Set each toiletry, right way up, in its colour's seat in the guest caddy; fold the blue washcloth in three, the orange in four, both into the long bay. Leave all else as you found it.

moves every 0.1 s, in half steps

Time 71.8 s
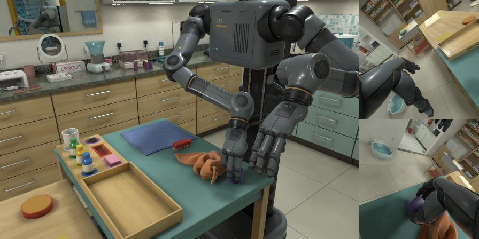C524 R549631436500600500460500408045t517514624i526576625m506575625r487540566e500564526 L557589387500600500571500570096t517513622i529394623m506393625r482393621e648563452

Rt500504500i499494500m500495500
Rt500504500i499494500m500495500
Rt500499500i499494500m500500499
Rt500504499i500498499m500498499
Rt500511499i500497499m500496499r500500498
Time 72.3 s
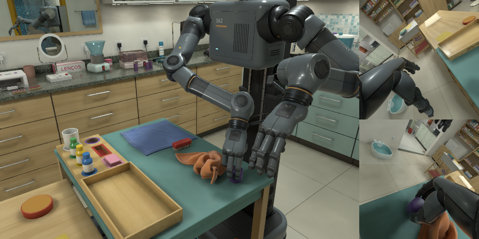C524 R549631436500600500460500408040t517515624i526571625m506572624r487540566e500564526 L557589387500600500571500570096t517513622i529394623m506393625r482393621e648563452

Rt501515498i500496499m500494499r500500497
Rt501513498
R500496500i500494499m500493498r500500497
R500480500r500500497
R500458500500502500500e484476489
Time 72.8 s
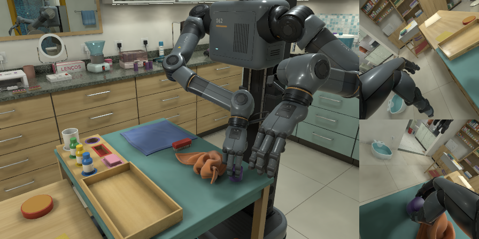C524 R549628436500600500460500408038t517517623i526571625m506572625r487540562e499564526 L557589387500600500571500570096t517513622i529394623m506393625r482393621e648563452

R500434502500508500500r500500497e482470485
R495418503502516500500t501513499i499493499e487476490
R476420512502522500500t501515498m500492498r500501497e482484501
R451434524500524500500t501516497i499492498m500491497e469490515
R427464537500524500500t502517497r500501498e454498535
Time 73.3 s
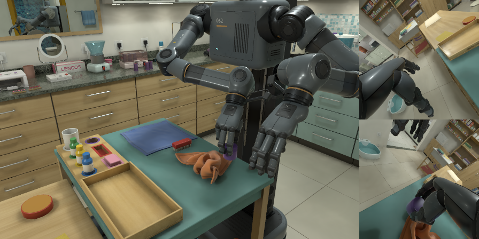C524 R542609439500600500445500417038t517517624i526570625m506571625r487541558e493558525 L558589387500600500571500570096t517513622i529394623m506393625r482393621e648563452

R407488546500524500500r500501499e447504550
R398498550502524500500r500501499e446504558
R401500549502524500500e449502561
R403500549500524500500e453500561
R403500549500522502500e457498564
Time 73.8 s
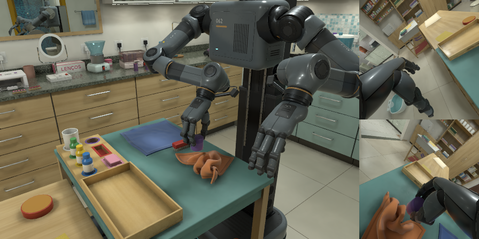C524 R515609452500600500428500431038t517517624i526570625m506571624r487542557e479559541 L557589387500600500571500570096t517513622i529394623m506393625r482393621e648563452

R401500547502522500500e463494563
R401500547502522500500e468492562
R403502549500522500500e469492564
R403500549500524500500e473490563
R403500547500524500500e478488559
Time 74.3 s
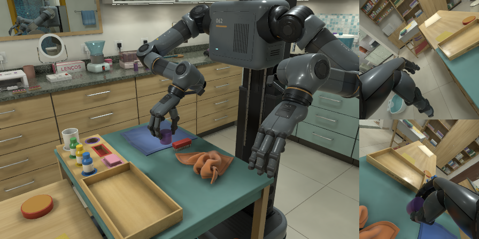C524 R488609465501600500415500448038t517517624i526570625m506571624r487542557e470557558 L557589387500600500571500570096t517513622i529394623m506393625r482393621e648563452

R403500547502522502500e480484558
R403500549502522502500e483484556
R401500549500522500500e485482554
R403500547500522500500e488482549
R401498549500524500500e491482545
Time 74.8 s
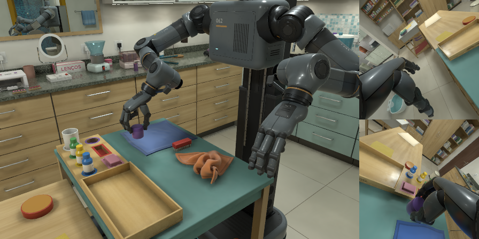C524 R461609478500600500406500467038t517517624i526570625m506571624r487542557e465552573 L557589387500600500571500570096t517513622i529394623m506393625r482393621e648563452

R403498549500524500500e493482541
R403500547500522502500e494482537
R401500549500522502500e495482532
R403500549500524500500e495482528
R403498547500524500500
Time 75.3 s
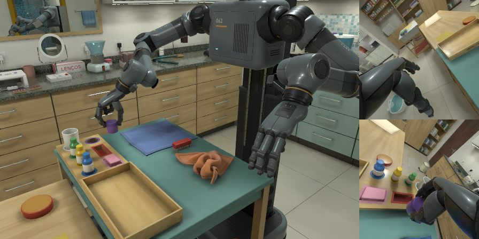C524 R434610491500600500401500489038t517517624i526570625m506571624r487542557e463547583 L557589387500600500571500570096t517513622i529394623m506393625r482393621e648563452

R401500547500522500500
R405502545500522500500
R412510544500524502500
R438534530500522502500
R467556517500518502500e505518483
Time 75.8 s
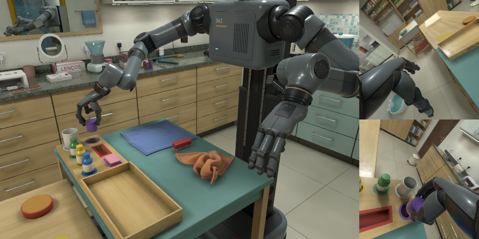C524 R413615501500600500400500509038t517517624i526570625m506571624r487542557e464547585 L557589387500600500571500570096t517513622i529394623m506393625r482393621e648563452

R489554506500514502500
R498540500500510500500
R502522500
R502508500
hold
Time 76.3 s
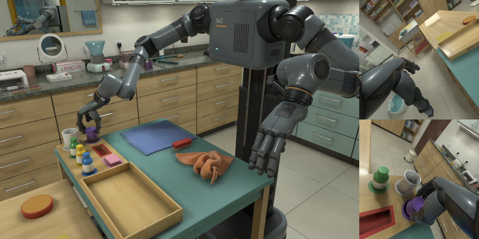C524 R412622501500600500401500515038t517517624i526570625m506571624r487542557e465551581 L557589387500600500571500570096t517513622i529394623m506393625r482393621e648563452

hold
hold
R498506500500500498500
R498510500501500496500
R498510500
R500510498
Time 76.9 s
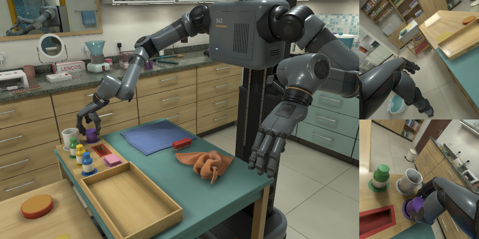C524 R411624501502600500401502515038t517517624i526570625m506571624r487542557e465551580 L557589387500600500571500570096t517513622i529394623m506393625r482393621e648563452

R500514500
R500516500
R500518500
R500516500
R500512500
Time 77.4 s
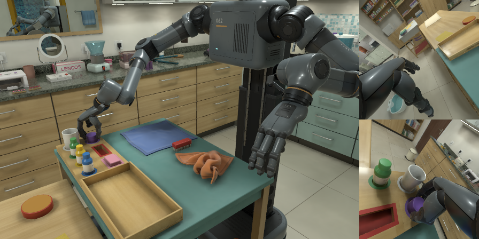C524 R411629501502600500401502515038t517517624i526570625m506571624r487542557e466553579 L557589387500600500571500570096t517513622i529394623m506393625r482393621e648563452

R500506500
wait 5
R500498502
hold
hold
hold
Rt500509499i500496500m500495499
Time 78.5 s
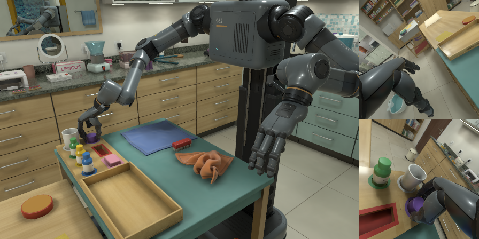C524 R411629501502600500401502515038t517517624i526570625m506571624r487542557e466554579 L557589387500600500571500570096t517513622i529394623m506393625r482393621e648563452

Rt500501500i500499500m500499500
Rt500499500i500501500m500501500
Rt500498500i500502500m500502500
Rt500498500i500503500m500502500
Rt500498500i500503500m500503500
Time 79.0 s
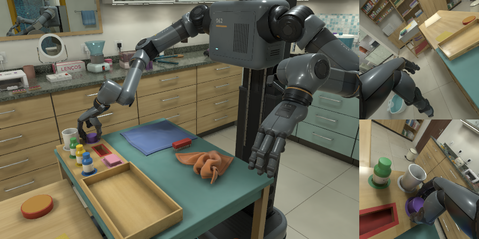C524 R411629501502600500401502515043t517514624i526573625m506573625r487542557e466554579 L557589387500600500571500570096t517513622i529394623m506393625r482393621e648563452

Rt500493500i501510500m500510500r500499504
Rt500494500r500498506
Rt500497500r500499507
Rt500501500r500499506
Ri500501500r500500504
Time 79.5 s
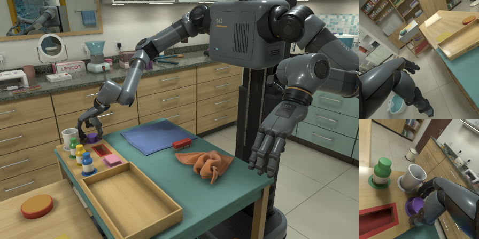C524 R411629501502600500401502515058t517509624i527582625m506583625r487540564e466554579 L557589387500600500571500570096t517513622i529394623m506393625r482393621e648563452

hold
R500488500r500500501
R500470500
R500450500500492500500
R500438500500480500500e487462530
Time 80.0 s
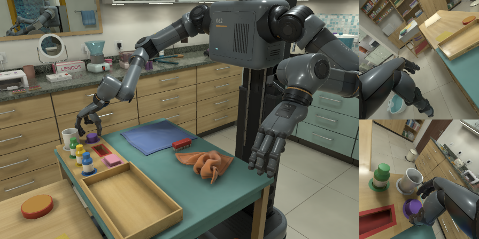C524 R411623501502600500401502513057t517510624i527583625m506583625r487540566e465551581 L557589387500600500571500570096t517513622i529394623m506393625r482393621e648563452

R500432500500470500500
R502432500500464500500
R512444500500462498500
R527458498500462498500
R543476495500462500500
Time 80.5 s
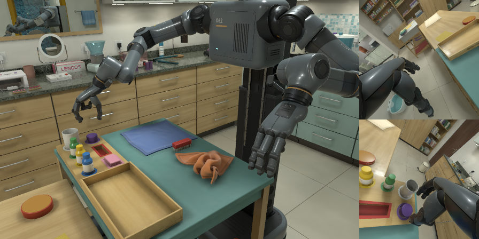C524 R414607501502600501402502480057t517510624i527583625m506583625r487540566e463541592 L557589387500600500571500570096t517513622i529394623m506393625r482393621e648563452

R558490493500464500500
R566500495500464500500
R568502495500462500500
R568504493500462498500e504484525
R568502493500464498500
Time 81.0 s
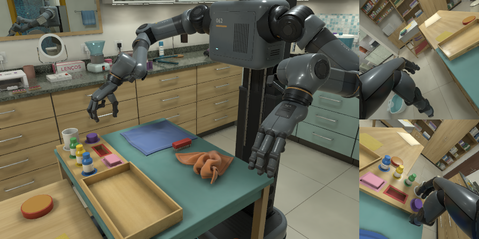C524 R431606499501600501415502447057t517510624i527583625m506583625r487540566e464538600 L557589387500600500571500570096t517513622i529394623m506393625r482393621e648563452

R568502493500464498500
R568504493500462500500
R568504493498462500500
R568504495498464498500
R568502493500464498500
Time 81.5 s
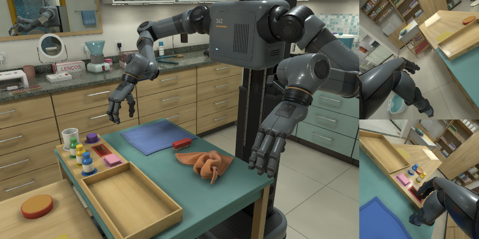C524 R450607498501600501438501421057t517510624i527583625m506583625r487540566e466536605 L557589387500600500571500570096t517513622i529394623m506393625r482393621e648563452

R568502493500462500500
R568502493500462500500
R570502493500462500500e498490500
R570502493500464498500
R568502493500464498500
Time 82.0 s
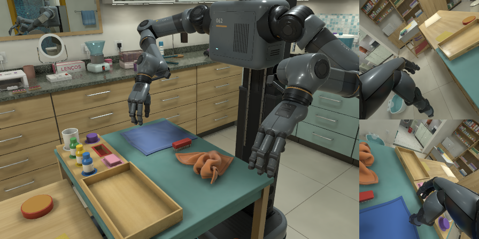C524 R469607496500600501469501405057t517510624i527583625m506583625r487540566e466534605 L557589387500600500571500570096t517513622i529394623m506393625r482393621e648563452

R568504493500462498500
R568504493500462500500
R570502493500462500500
R570502493500464500500
R566504493500464498500
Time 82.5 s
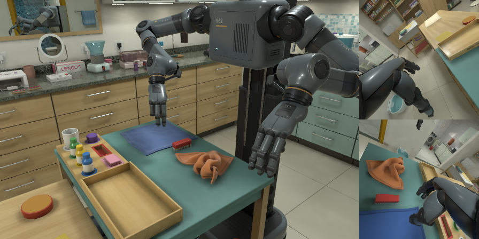C524 R488608494500600501504501400057t517510624i527583625m506583625r487540566e464535601 L557589387500600500571500570096t517513622i529394623m506393625r482393621e648563452

R564508492500462498500
R558514493500462500500
R549524496500464500500e489500468
R537536496500464498500
R527548496500462498500
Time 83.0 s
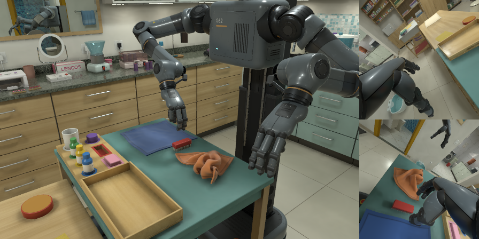C524 R502614493500600501538501408057t517510624i527583625m506583625r487540566e462536593 L557589387500600500571500570096t517513622i529394623m506393625r482393621e648563452

R518552499500466500500
R512544500500474500500
R506530499500484500500
R502514500500492500500
hold
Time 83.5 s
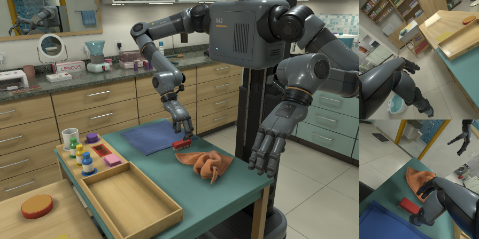C524 R505624492500600501557501418057t517510624i527583625m506583625r487540566e460536585 L557589387500600500571500570096t517513622i529394623m506393625r482393621e648563452

hold
R502508500t500502500i500498500m500497500
R504518499498502498500t500505500i500496500m500495500
R505528497m500495500
R503534496t500504500i500495500m500495500
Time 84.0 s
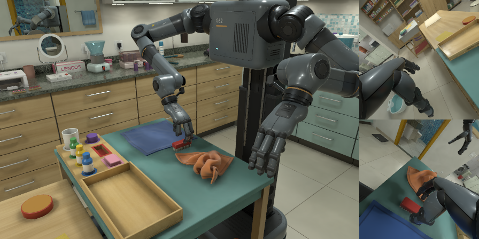C524 R506627492501600500557500418049t517514624i527580625m506579625r487540566e461539585 L557589387500600500571500570096t517513622i529394623m506393625r482393621e648563452

R502532500t500504500i500495500m500494500
R500524500t500504500i499494500m500494500
R500514500t500504500i499494500m500494500
Rt500504500i499494500m500494500
Rt500504500i499494500m500494500
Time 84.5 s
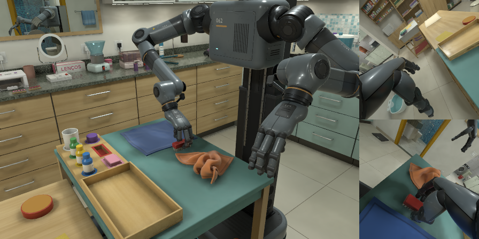C524 R506633492501600500557500418036t517519624i526571625m506571625r487540566e462543584 L557589387500600500571500570096t517513622i529394623m506393625r482393621e648563452

Rt500505500i499494500m500494500
Rt500505500i499493500m500494500
Rt500505500i499493500m500494500
Rt500501500i499493500m500499500
Rt500505499i500497499m500498499
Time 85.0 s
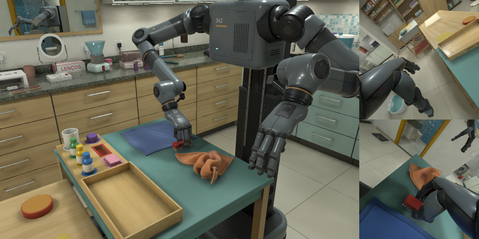C524 R506632492501600500557499418025t517522624i525564626m506564626r487540566e462543584 L557589387500600500571500570096t517513622i529394623m506393625r482393621e648563452

Rt501512497i500496498m500496497r500500498
Rt501518496i500494497m500493497r500500497
Rt502518495i499492497m500492497
Ri499490497m500491497r500500497
R500496500r500500497
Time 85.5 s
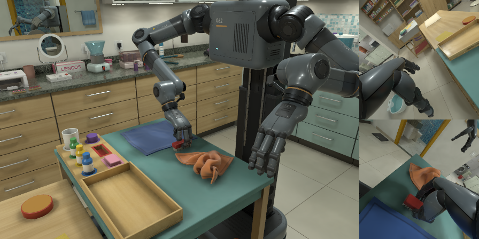C524 R506633492501600500557500418023t517524623i525564625m506564625r487540563e462543584 L557589387500600500571500570096t517513622i529394623m506393625r482393621e648563452

R500478500
R500456500500504500500r500500497
R498438500500518500500
R494428501500532500500
R476440498500538500500m500492497r500501498
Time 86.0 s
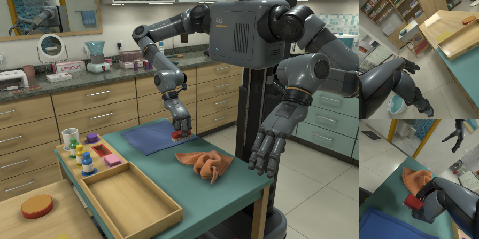C524 R506620492501600500546500411023t517524623i525563625m506563625r487540559e462540590 L557589387500600500571500570096t517513622i529394623m506393625r482393621e648563452

R452460494500538500500
R431482491500538500500
R417496488500538500500r500501499
R415502488500538500500e504502513
R413500488500538502500e503504507
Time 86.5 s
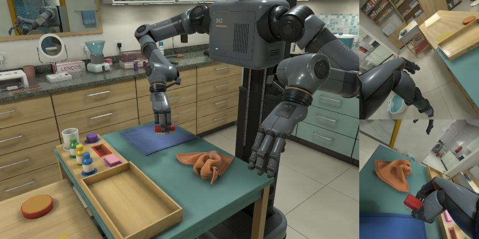C524 R487615489501600500511500401023t517524623i525563625m506563625r487542557e464540596 L557589387500600500571500570096t517513622i529394623m506393625r482393621e648563452

R413500490500538502500e503506505
R415500488498538502500e502506500
R413500488500538502500e503512496
R413500488500538500500e501514492
R413500488500540500500e500512488
